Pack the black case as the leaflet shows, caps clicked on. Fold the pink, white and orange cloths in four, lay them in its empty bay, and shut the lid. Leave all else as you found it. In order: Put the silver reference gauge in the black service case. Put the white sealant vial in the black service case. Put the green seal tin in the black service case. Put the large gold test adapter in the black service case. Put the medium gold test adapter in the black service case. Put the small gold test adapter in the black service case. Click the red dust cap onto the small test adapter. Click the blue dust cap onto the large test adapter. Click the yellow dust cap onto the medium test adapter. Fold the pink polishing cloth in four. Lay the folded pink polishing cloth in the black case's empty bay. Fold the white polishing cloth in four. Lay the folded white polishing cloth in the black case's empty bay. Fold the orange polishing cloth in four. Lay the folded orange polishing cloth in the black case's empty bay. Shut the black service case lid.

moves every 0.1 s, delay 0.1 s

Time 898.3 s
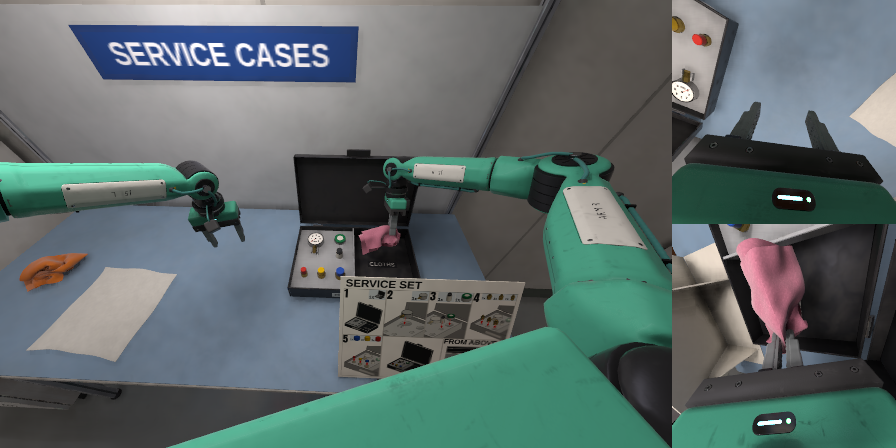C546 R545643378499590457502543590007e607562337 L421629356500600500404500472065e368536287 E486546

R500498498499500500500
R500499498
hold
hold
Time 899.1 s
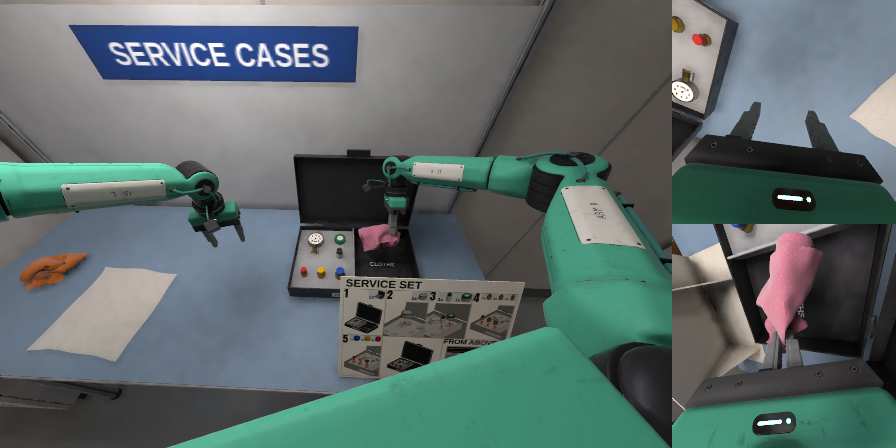C546 R545643378499590456502544590007e606563338 L421629356500600500404500472065e368536287 E486546

hold
hold
hold
R498500499502500500500
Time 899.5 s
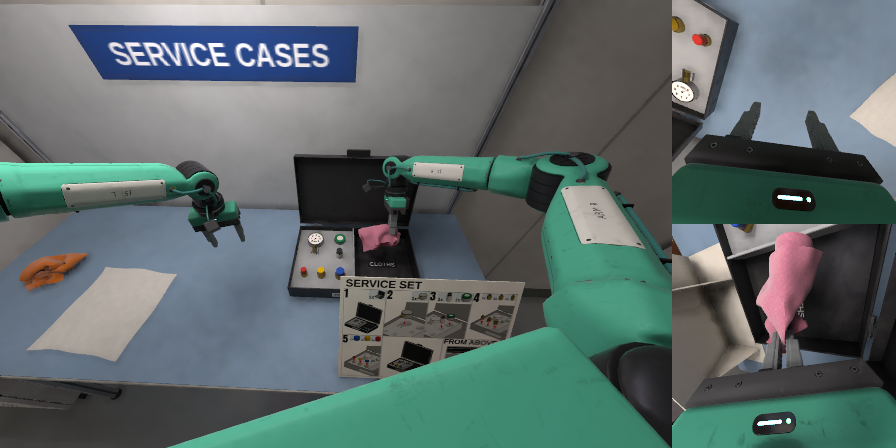C546 R545643378499590456502544590007e606563338 L421629356500600500404500472065e368536287 E486546

R495501500504500500500
R491503502508500500500
R487505503511500500500
R484507504514500499500
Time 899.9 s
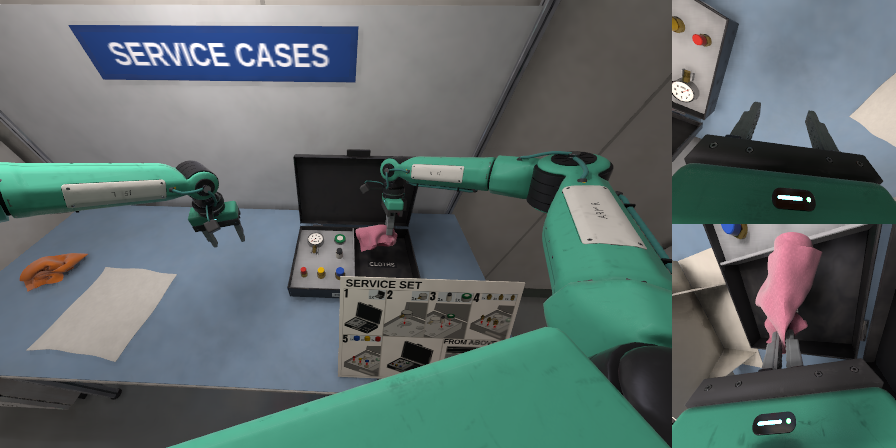C546 R541645379499594466502534594007e607562337 L421629356500600500404500472065e368536287 E486546

R482509505516500499500
R484510504516500500500
R489512503515501500500
R497516501512500500500
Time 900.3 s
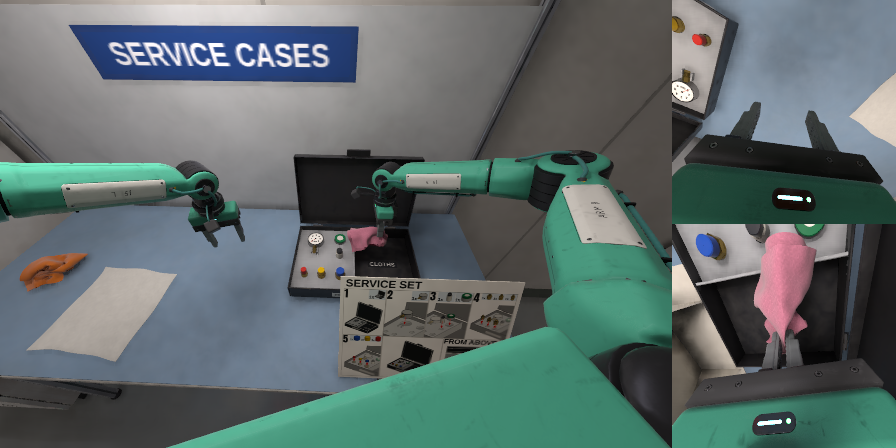C546 R535649381500599486503514599007e607562337 L421629356500600500404500472065e368536287 E486546

R503519500508500500500e500504500
R507519499506500500500
R509518499505500500500
R513517498503500500500
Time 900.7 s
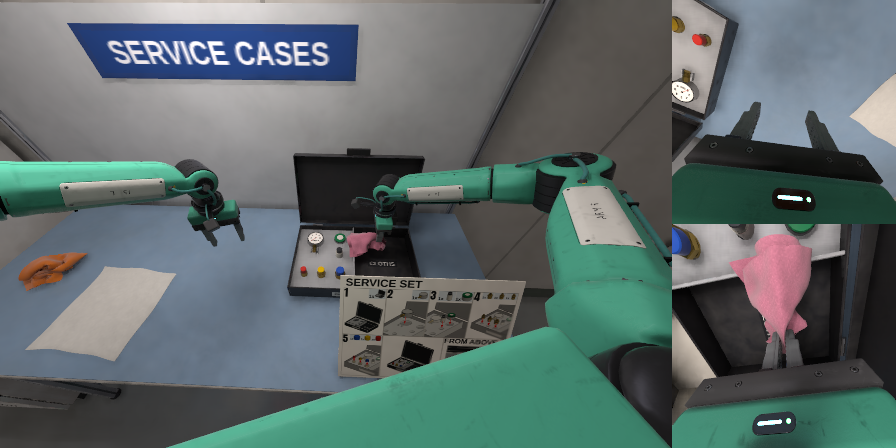C546 R537657381500600499503501600007e609563336 L421628356500600500404500472065e368536287 E486546

R515516498
R516515498
R516514499
R516514499
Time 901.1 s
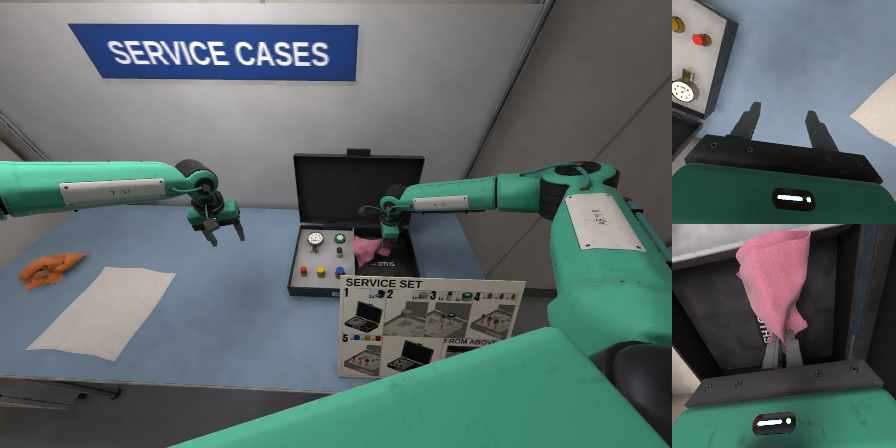C546 R544665381500600500503500600007e612566334 L421628356500600500404500472065e368536287 E486546

R516515498
R516514498
R516514498
R515513498
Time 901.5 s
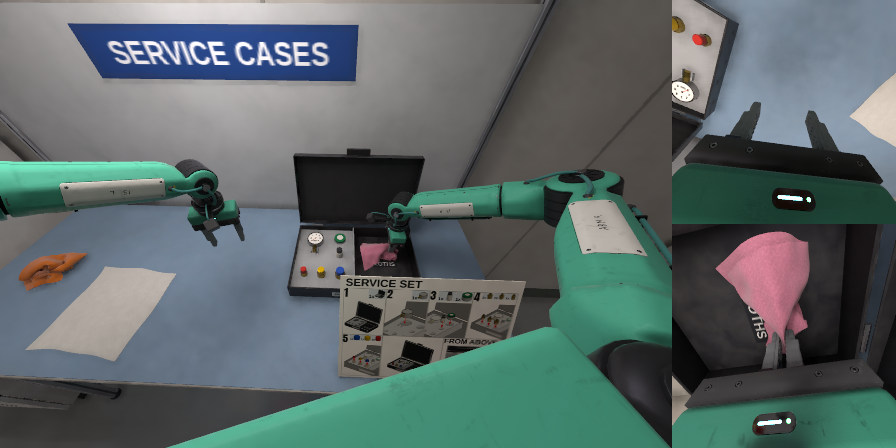C546 R551672381500600500503500600007e615569332 L421628356500600500404500472065e368536287 E486546

R512510499
R508507498
R504504498
R502501499
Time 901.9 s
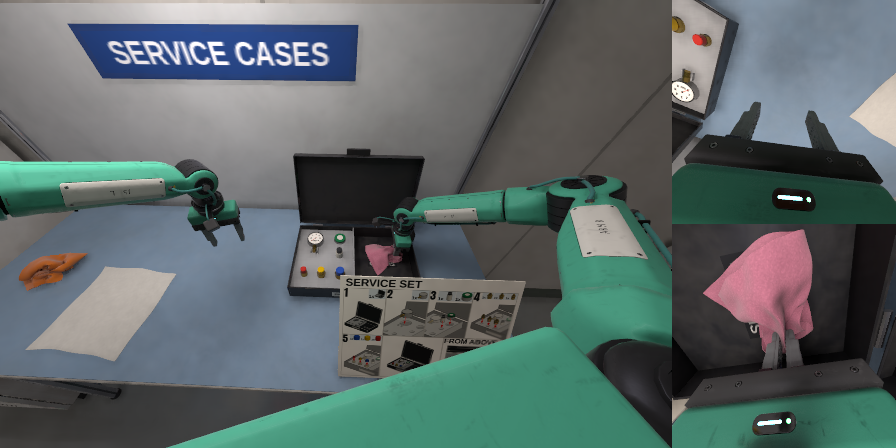C546 R555675381500600500503500600007e616570331 L421628356500600500404500472065e368536287 E486546

hold
R500500499
hold
hold
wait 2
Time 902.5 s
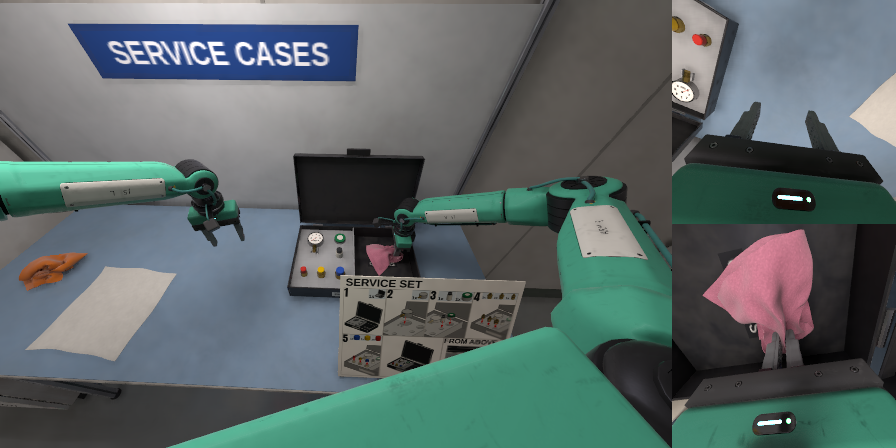C546 R555675381500600500503500600007e616571331 L421628356500600500404500472065e368536287 E486546

hold
R500499499500500500503
hold
R500499499501500500508
hold
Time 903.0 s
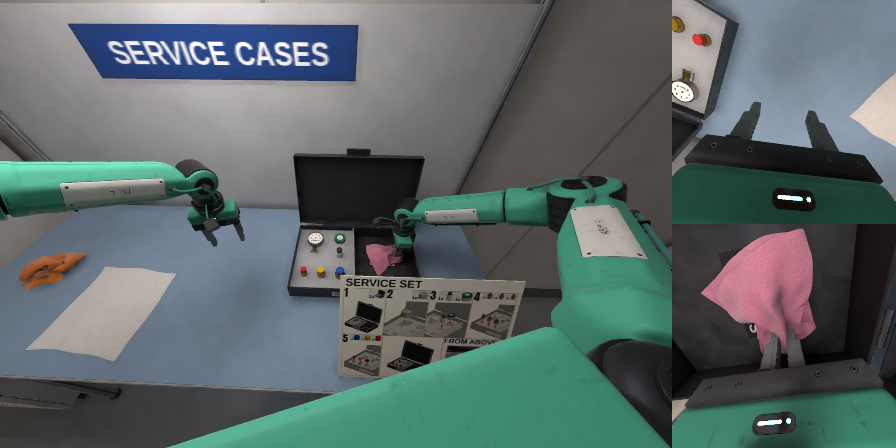C546 R555676381500600500503500600018e617571330 L421628356500600500404500472065e368536287 E486546

R499500499500500500509
hold
R500499499500500500509
hold
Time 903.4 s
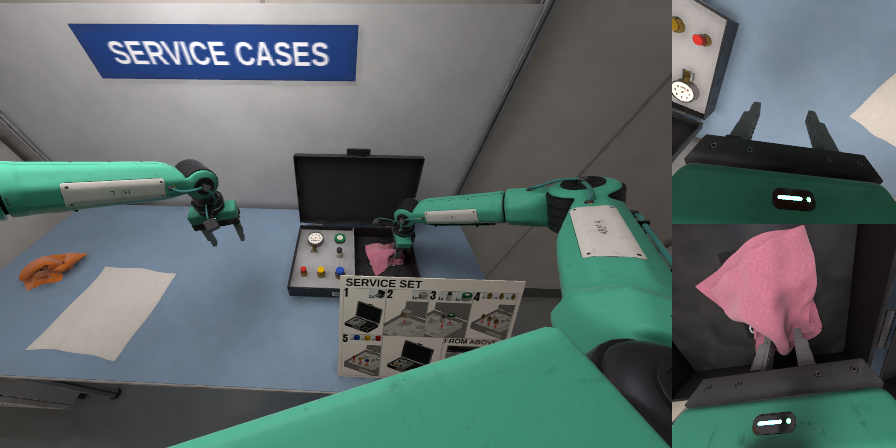C546 R555676381500600500503500600036e616571330 L421628356500600500404500472065e368536287 E486546

R500499499500500500509
R499500499
R499500499500500500509
hold
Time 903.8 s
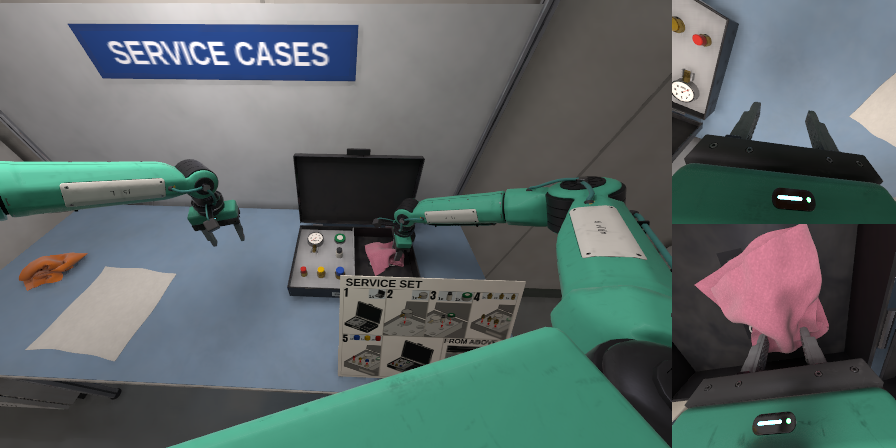C546 R555676381500600500503500600054e616571331 L421628356500600500404500472065e368536287 E486546

R500499499500500500509
hold
R500499498500500500509
hold
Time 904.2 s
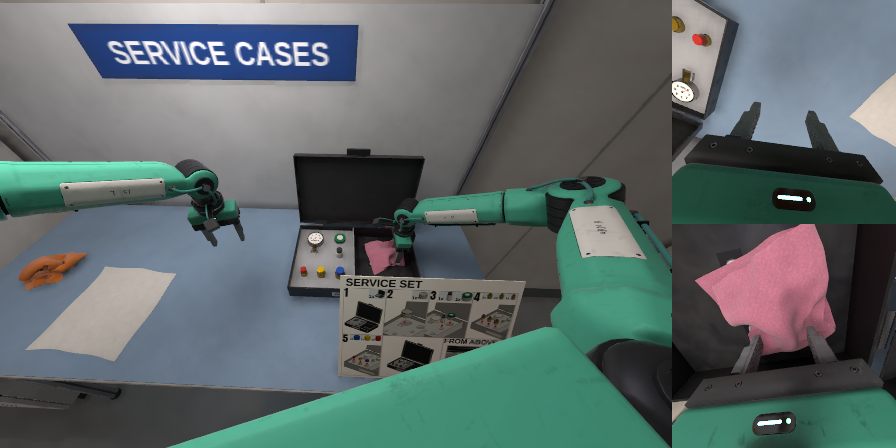C546 R555676381500600500503500600072e616571330 L421628356500600500404500472065e368536287 E486546

R499500499500500500509
hold
R500499499501500500509
R500499499
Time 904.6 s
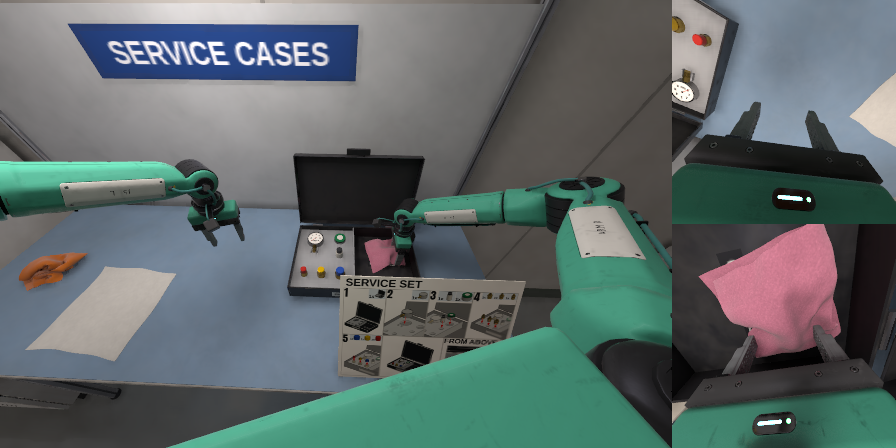C546 R555676381500600500503500600090e616571330 L421628356500600500404500472065e368536287 E486546

hold
hold
R500496499
R500492499
R499485499
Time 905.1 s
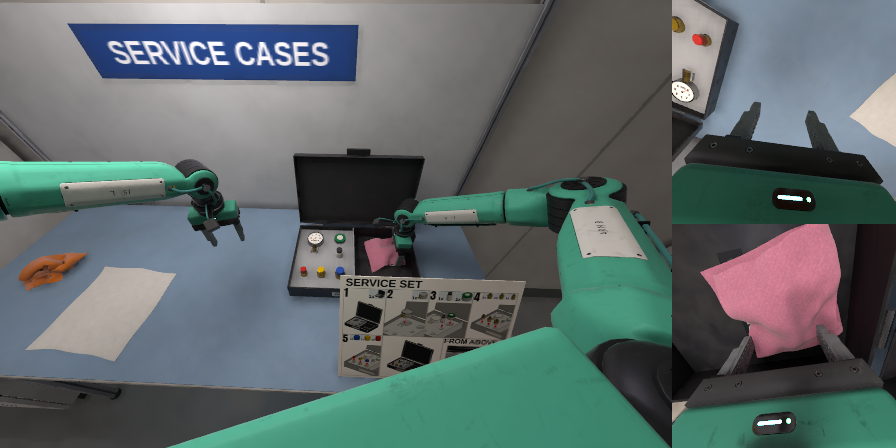C546 R555675381500600501503499600090e617570330 L421628356500600500404500472065e368536287 E486546

R499479498
R499474497500499500500
R497471496499498500500
R494470493499493500500
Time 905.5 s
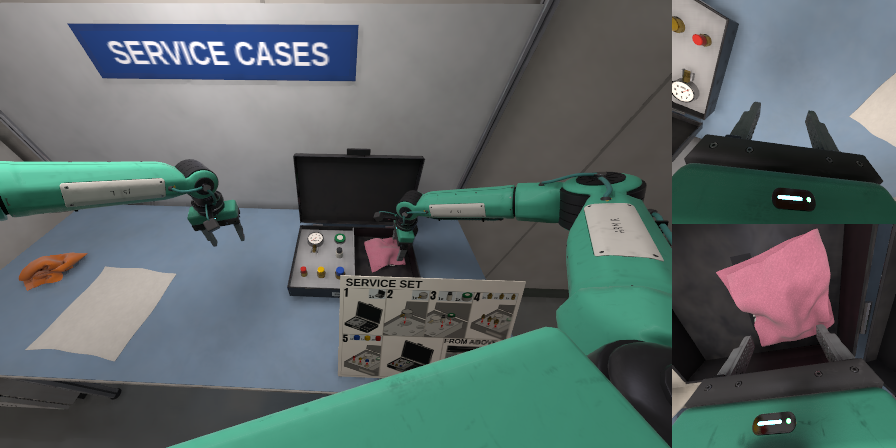C546 R555665380500600500501500600090e620566329 L421628356500600500404500472065e368536287 E486546

R493472491500487499500
R492473489500485499500
R490473489499485500500e501487500
R490473488499485500500
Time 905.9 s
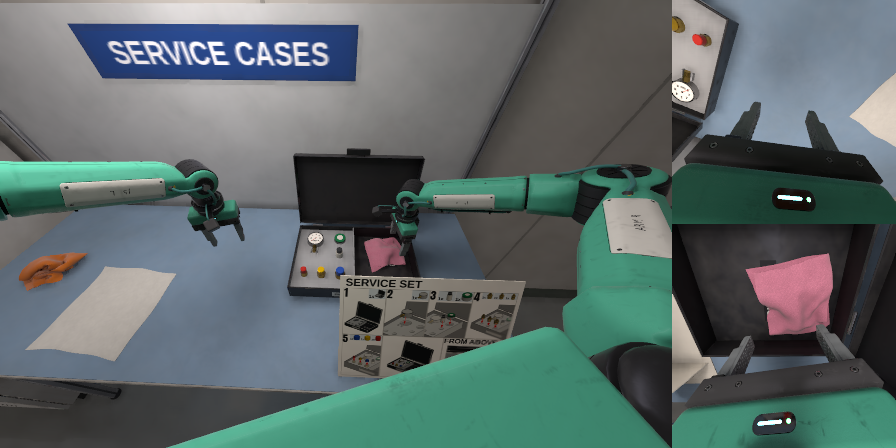C546 R552654377500600500483500599090e622563327 L421628356500600500404500472065e368536287 E486546

R490474488500486500500
R492476489500487500500
R493479491499489500500
R494485494499492500500
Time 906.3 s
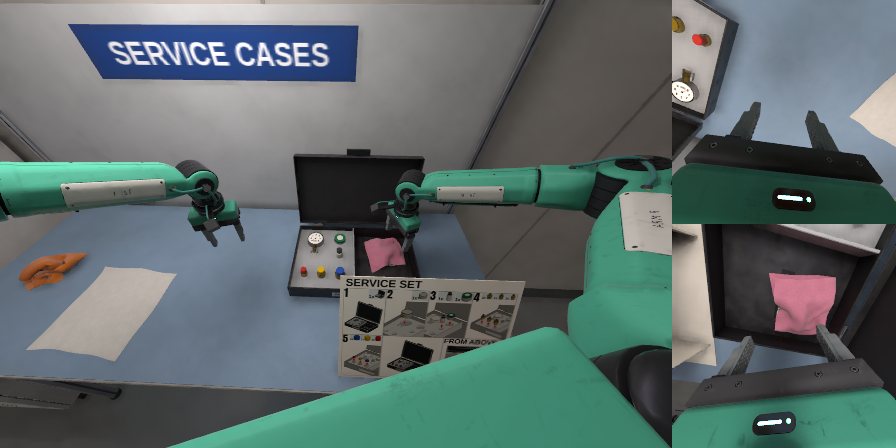C546 R548643372500600500461500592090e623557326 L421628356500600500404500472065e368536287 E486546

R496491495500495500500
R498495497500498500500
hold
hold
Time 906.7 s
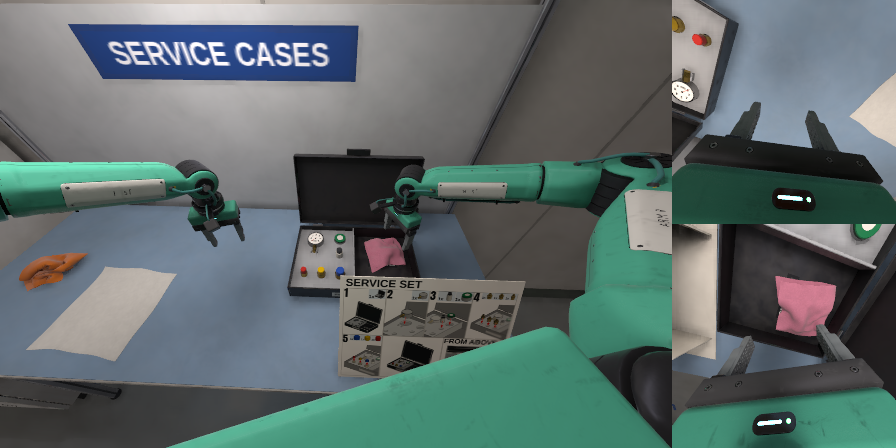C546 R547640371500600500457500590090e623556326 L421628356500600500404500472065e368536287 E486546

hold
R499501499500498500500
R498502500500496500494
R496504501500493499500
R494507501500489499494
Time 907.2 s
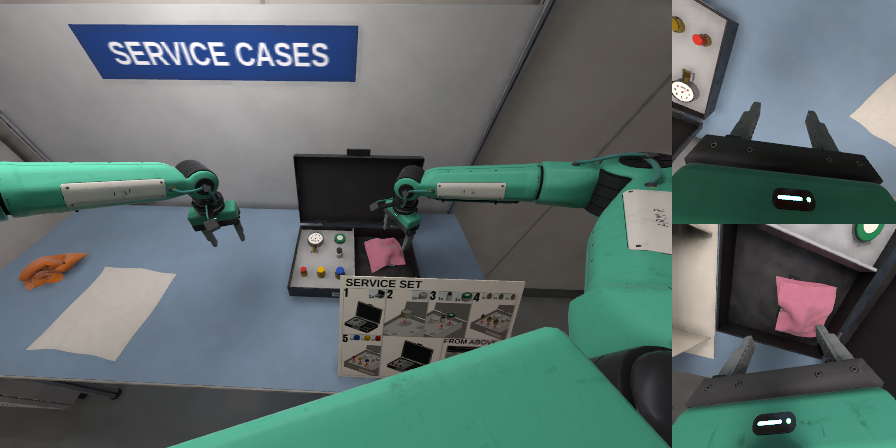C546 R546641372500600499453501588084e622557327 L421628356500600500404500472065e368536287 E486546

R492510502499486499500
R492511502499485499494
R492511502500484500500e487502510
R492510502500484500495
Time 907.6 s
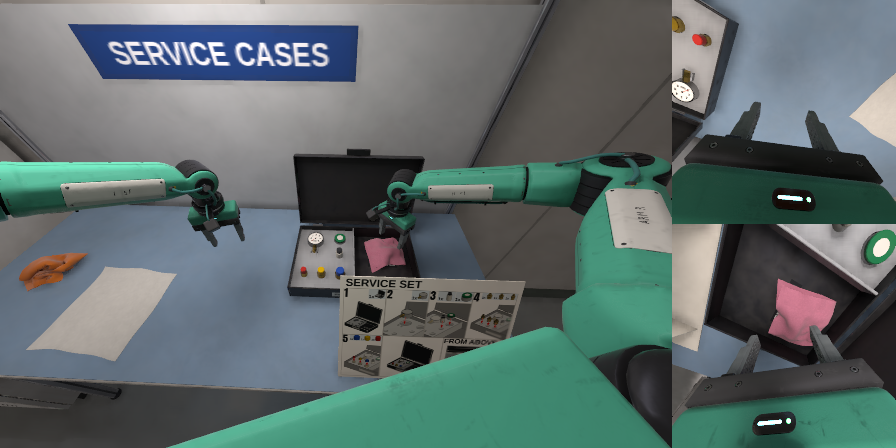C546 R543646373502600498435502576072e618558331 L421628356500600500404500472065e368536287 E486546

R491510502500484499500
R492511503499484499494
R492510503499484499500
R492510502500484499494
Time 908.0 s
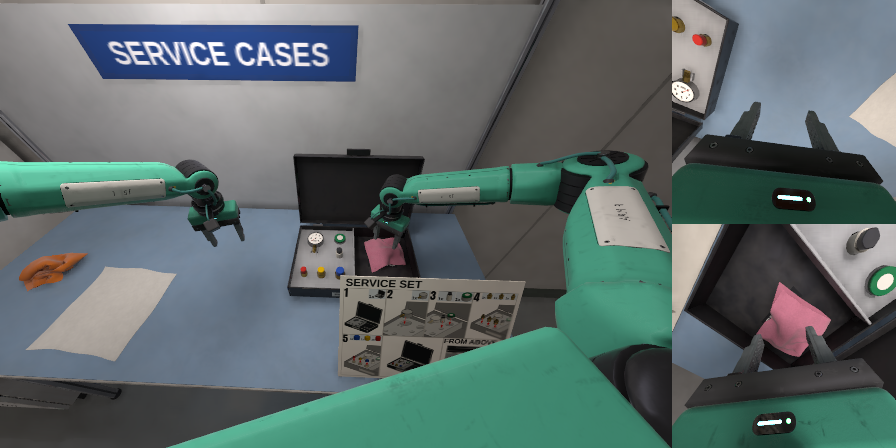C546 R540651374503600498420503560061e614560333 L421628356500600500404500472065e368536287 E486546

R492511502500484499500
R492511502499484499494
R493511502499484500500
R494513502500484500497
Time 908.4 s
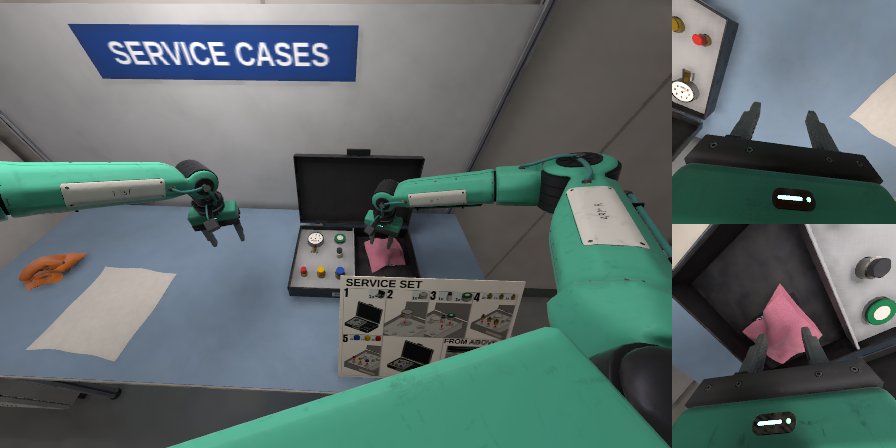C546 R536657376505600498407505536049e608563337 L421628356500600500404500472065e368536287 E486546

R494518502500487499500
R494524501500491499500
R496529501500495500500
R498530500e487513505
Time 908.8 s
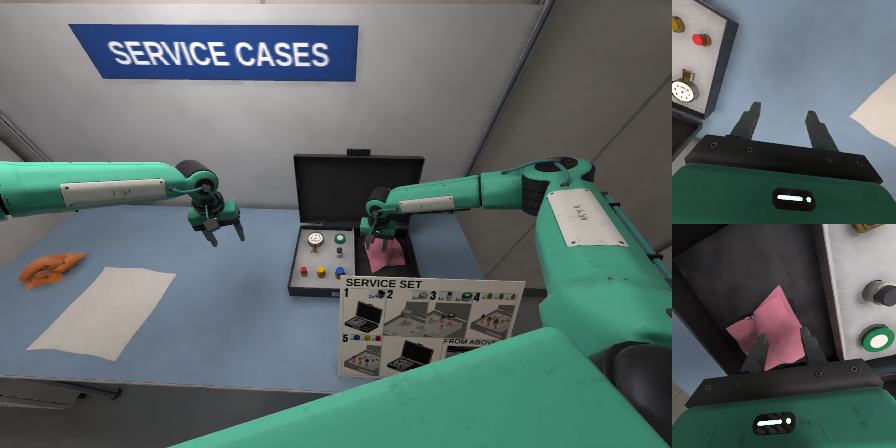C546 R534664377506600499402506520046e604567339 L421628356500600500404500472065e368536287 E486546

R500523499e489510504
R500513498e493510502
R500505498e496506501
R500501499
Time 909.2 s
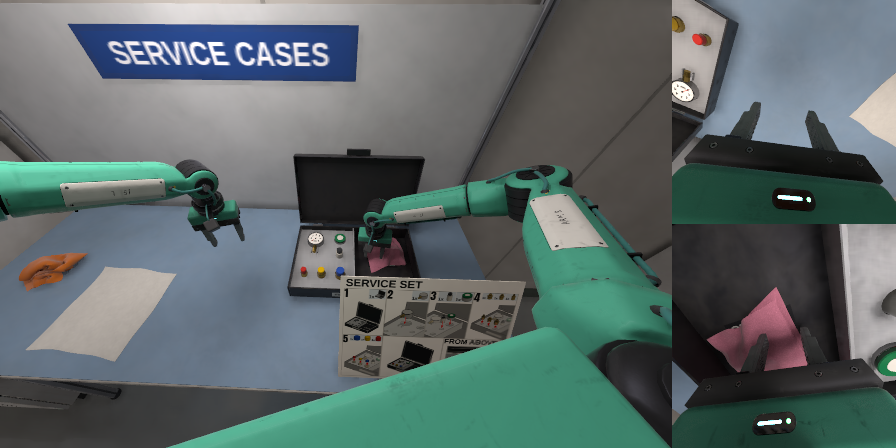C546 R533675377506600499402506518046e600572340 L421628356500600500404500472065e368536287 E486546

hold
hold
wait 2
R501499499
hold
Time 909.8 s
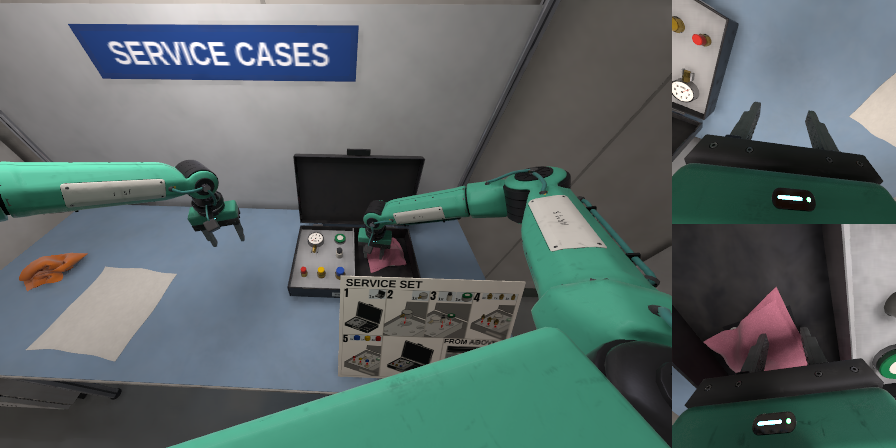C546 R533675377506600499402506518046e600572340 L421628356500600500404500472065e368536287 E486546

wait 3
R500500498
R500501498
R500502499
R500502499
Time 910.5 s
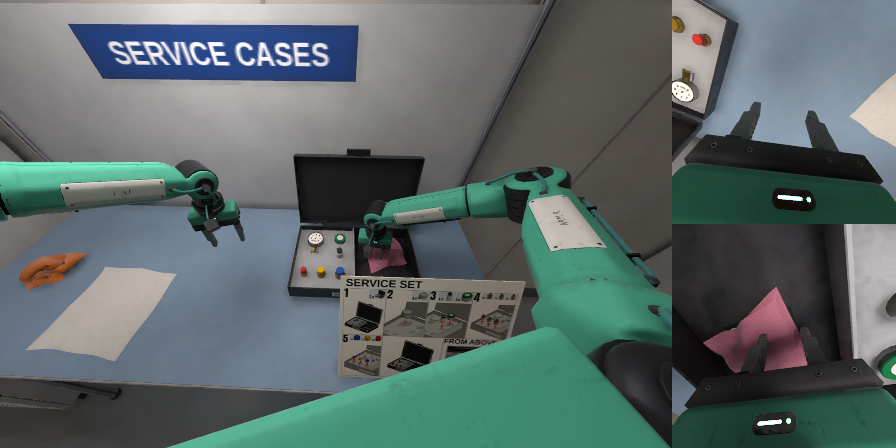C546 R533676377506600499402506518046e600572340 L421628356500600500404500472065e368536287 E486546

R500501499
R500501499
hold
R500501499
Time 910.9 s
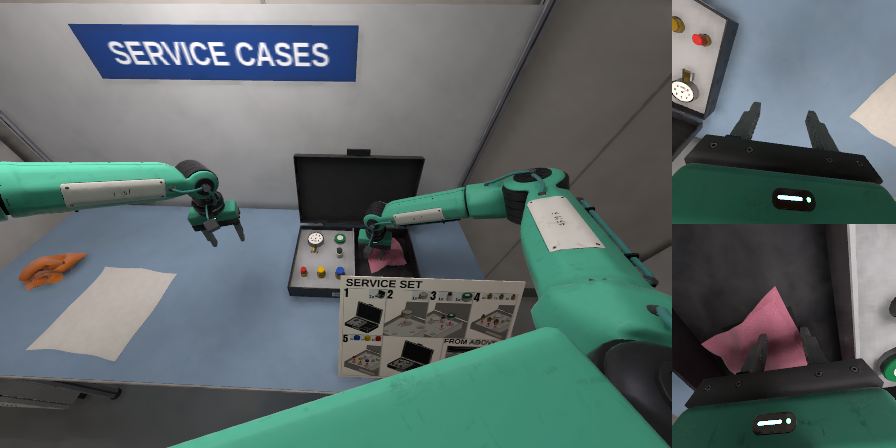C546 R533677377506600499402506518046e600572340 L421628356500600500404500472065e368536287 E486546

hold
R500501499
hold
R500501499500500500495
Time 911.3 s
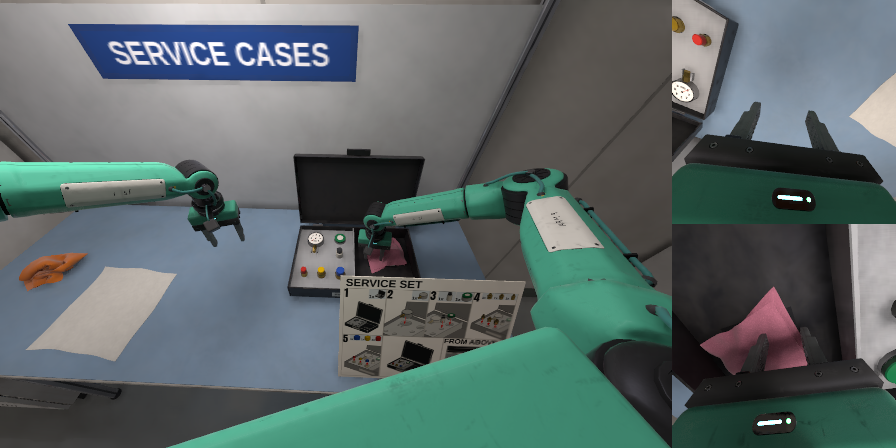C546 R533678377506600499402506518046e600573340 L421628356500600500404500472065e368536287 E486546

R499501499
R498501499500500500493
R497501499
R497501499500500500495
